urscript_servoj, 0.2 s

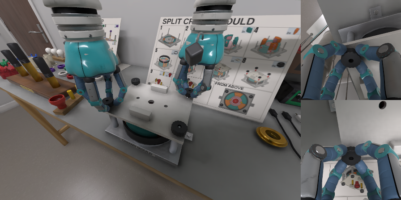R joints 68 37 -64 111 -103 97 -111, 386 -104 110, 0 -1 -100, 97 26 0, 21, tips 0 -17 123, 17 0 122, 0 18 123, -17 0 123. L joints 107 39 -110 119 -84 54 99, 344 101 104, -1 0 -100, 100 8 -1, 22, tips 0 18 122, 17 0 123, 0 -17 123, -18 0 123. Torso joints 496. Base. Head 0 38. Camera 162 0 252, 79 0 -62, 0 -100 0
servoj([1.1838, 0.6380, -1.1170, 1.9311, -1.8056, 1.6919, -1.9383]) # right
rq_move(212) # right
set_thumb([0.000, -0.017, 0.123]) # right
set_index([0.017, 0.000, 0.122]) # right
set_middle([0.000, 0.018, 0.123]) # right
set_ring([-0.017, 0.000, 0.123]) # right
servoj([1.8639, 0.6766, -1.9171, 2.0756, -1.4666, 0.9340, 1.7246]) # left
rq_move(210) # left
set_thumb([0.000, 0.018, 0.122]) # left
set_index([0.017, 0.000, 0.123]) # left
set_middle([0.000, -0.017, 0.123]) # left
set_ring([-0.018, 0.000, 0.123]) # left
set_torso([0.496])
set_base([0.000, 0.000, 0.0000])
set_head([0.0015, 0.6673])

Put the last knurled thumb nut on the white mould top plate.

servoj([1.1564, 0.6240, -1.0884, 1.9227, -1.8232, 1.7186, -1.4898]) # right
rq_move(242) # right
set_thumb([0.000, -0.001, 0.114]) # right
set_index([-0.004, -0.001, 0.110]) # right
set_middle([0.000, -0.006, 0.109]) # right
set_ring([0.006, -0.001, 0.110]) # right
servoj([1.8402, 0.6839, -1.8898, 2.0773, -1.4886, 0.9627, 1.2546]) # left
rq_move(241) # left
set_thumb([0.000, 0.008, 0.117]) # left
set_index([0.000, 0.001, 0.114]) # left
set_middle([-0.002, 0.000, 0.114]) # left
set_ring([-0.002, 0.001, 0.115]) # left
set_base([0.000, 0.000, -0.0002])
